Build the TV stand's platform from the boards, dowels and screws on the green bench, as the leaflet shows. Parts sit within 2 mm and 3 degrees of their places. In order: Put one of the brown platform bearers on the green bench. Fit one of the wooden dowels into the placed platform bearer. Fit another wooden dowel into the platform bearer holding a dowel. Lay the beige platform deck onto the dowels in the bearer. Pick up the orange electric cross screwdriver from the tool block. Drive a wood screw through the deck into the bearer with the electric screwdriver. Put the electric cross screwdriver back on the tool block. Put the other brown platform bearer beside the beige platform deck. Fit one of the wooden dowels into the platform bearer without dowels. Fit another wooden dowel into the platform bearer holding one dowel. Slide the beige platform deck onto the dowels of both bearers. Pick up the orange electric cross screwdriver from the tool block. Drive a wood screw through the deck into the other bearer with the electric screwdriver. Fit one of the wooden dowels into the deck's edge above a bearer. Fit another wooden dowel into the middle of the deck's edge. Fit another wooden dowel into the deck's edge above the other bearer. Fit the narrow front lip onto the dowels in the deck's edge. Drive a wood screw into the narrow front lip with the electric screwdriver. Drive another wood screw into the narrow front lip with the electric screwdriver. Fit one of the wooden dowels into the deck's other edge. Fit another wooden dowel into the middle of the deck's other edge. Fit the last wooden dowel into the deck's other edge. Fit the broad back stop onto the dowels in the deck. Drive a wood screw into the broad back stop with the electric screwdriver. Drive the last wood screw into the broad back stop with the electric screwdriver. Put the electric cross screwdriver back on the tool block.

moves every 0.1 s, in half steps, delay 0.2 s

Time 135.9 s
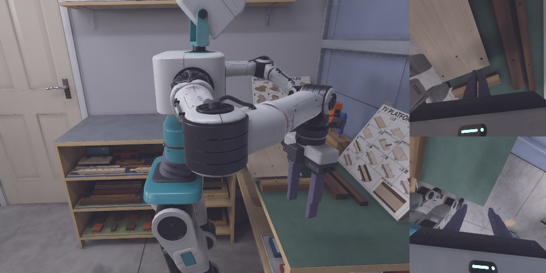C521 R558598383500600500532500405064e503531330 L584614478500600500598500483016e565532546

R514508583502466499500 L485480602501494502507
R512508582501466502500 L485484602501494502500
R512506582501468502503 L484488604501496502507e440486583
R512504582502468499500 L484492604501496502500
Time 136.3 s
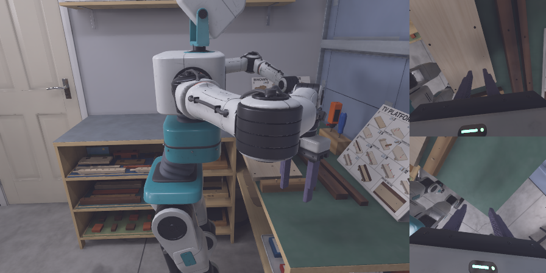C521 R561600401501600500555500417067e522529335 L581610500500600500599500487031e556529567

R512502582502466499500 L484494604500494500507
R514506580500466500500 L482498605501494502500
R514510580500466500504 L484500604501494502506
R513516579502466499500 L484502604501494502500
